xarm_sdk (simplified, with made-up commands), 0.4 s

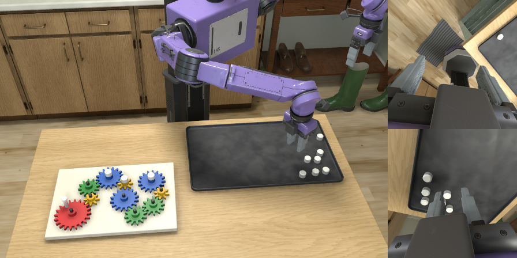R 600 -147 973, 0 8 -100, -100 8 1, 33. L 556 211 1125, 0 0 -100, 0 -100 0, 94. Base. Camera 1094 -1007 1912, -55 48 -68, 66 75 -1
right.set_servo_cartesian([600.5, -147.2, 972.9, 179.4, 4.8, -94.5])
right.set_gripper_position(296)
left.set_servo_cartesian([556.2, 211.2, 1124.6, -180.0, 0.0, 0.0])
left.set_gripper_position(850)
base.move(0.0, 0.0, 0.0)

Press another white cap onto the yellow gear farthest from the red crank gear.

right.set_servo_cartesian([626.7, -103.0, 921.6, 179.8, 0.2, -94.4])
left.set_servo_cartesian([556.1, 211.0, 1124.8, -180.0, 0.0, 0.0])
base.move(0.0, 0.1, 0.0)
